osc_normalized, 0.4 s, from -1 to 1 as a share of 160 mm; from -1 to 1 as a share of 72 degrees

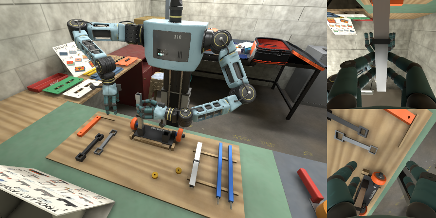R 359 -233 179, -1 -2 -100, -90 -43 2, 97, tips 19 -56 131, 19 57 131, -19 56 131, -19 -56 131. L 371 -67 217, -2 -100 0, 100 -2 1, 15, tips 19 16 130, 19 -16 131, -19 -16 131, -19 16 130. Base. Camera 927 222 652, -78 -24 -58, -31 95 3

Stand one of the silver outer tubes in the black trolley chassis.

[0.000, 0.000, 0.000, 0.000, 0.000, 0.000, -0.74, 0.000, 0.000, 0.000, 0.000, 0.000, 0.000, 0.000, 0.000, 0.000, 0.000, 0.000, 0.000, 0.000, 0.001, -0.045, 0.000, 0.000, 0.000, 0.99, 0.000, 0.000, 0.000, 0.000, 0.000, 0.000, 0.000, 0.000, 0.000, 0.000, 0.000, 0.000, 0.000, 0.000, 0.000]
